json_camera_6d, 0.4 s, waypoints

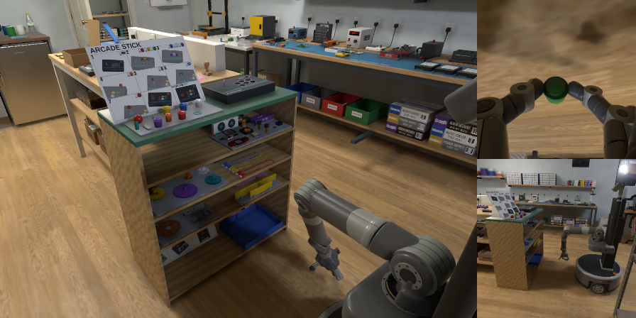R 479 565 1544, 41 72 56, -33 -46 82, 29, tips 0 -28 176, 30 108 170, 0 24 178, -30 108 170. Base. Camera 1335, -2 -87 -49
{"arm": {"position": [0.479, 0.565, 1.544], "rotation": [-0.847, 0.529, -0.051, -0.334, -0.456, 0.825], "gripper": 0.029, "thumb": [0.000, -0.028, 0.176], "index": [0.030, 0.108, 0.170], "middle": [0.000, 0.024, 0.178], "ring": [-0.030, 0.108, 0.170]}, "base": [0.000, 0.000, 0.000]}

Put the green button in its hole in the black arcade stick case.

{"arm": {"position": [0.479, 0.561, 1.542], "rotation": [-0.849, 0.526, -0.043, -0.324, -0.455, 0.829], "gripper": 0.012, "thumb": [0.000, -0.025, 0.175], "index": [0.030, 0.105, 0.171], "middle": [0.000, 0.019, 0.176], "ring": [-0.030, 0.105, 0.171]}, "base": [-0.001, 0.000, 0.000]}
